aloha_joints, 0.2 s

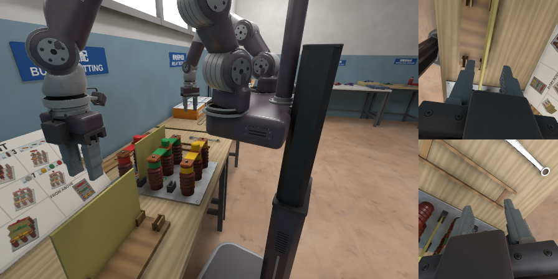R joints 3 39 10 103 0 28 27, 466 -211 1081, 1 0 -100, -51 -86 -1, 47. L joints 63 27 8 116 1 29 41, 226 507 1133, 1 1 -100, 97 25 1, 40. Torso joints 899. Base. Camera -165 682 1351, 45 -80 -39, -87 -50 1
[1.095, 0.469, 0.132, 2.018, 0.012, 0.512, 0.714, 0.43, 0.058, 0.674, 0.173, 1.789, 0.005, 0.494, 0.478, 0.51, 0.899, 0.000, 0.000, 0.000]

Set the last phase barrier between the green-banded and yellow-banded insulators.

[1.081, 0.492, 0.164, 2.032, 0.013, 0.444, 0.727, 0.43, 0.057, 0.675, 0.172, 1.788, 0.005, 0.495, 0.479, 0.51, 0.899, 0.000, 0.000, 0.000]
